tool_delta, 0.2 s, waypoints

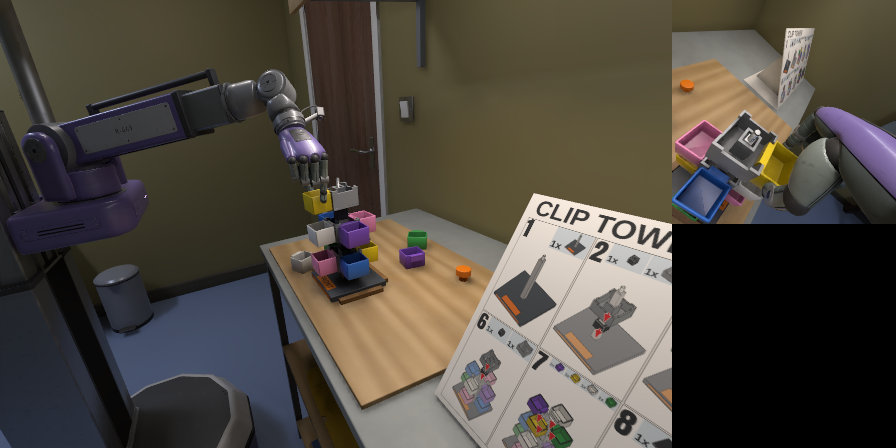R -54 165 642, 1 100 1, 46 0 -89, 24, tips 15 15 122, 15 75 123, 7 32 70, -8 28 65, -17 31 56. Base. Camera 395, -3 34 94, 100 10 0

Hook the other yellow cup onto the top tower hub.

R500500500500500500485t500506499i501493499m500500500r500500499l500500501
